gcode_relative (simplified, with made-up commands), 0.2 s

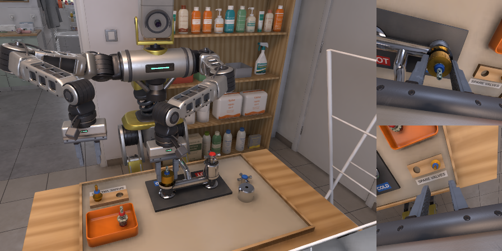R 429 -301 995, 0 0 -100, -10 -100 0, 36. L 489 -87 928, 0 0 -100, -2 -100 0, 40. Base. Camera 1138 -274 1437, -84 33 -44, 35 94 2

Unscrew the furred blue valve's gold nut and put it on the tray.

T2 G91 G1 X0.0 Y0.0 Z0.0 A0.0 B0.0 C22.6 S0.2
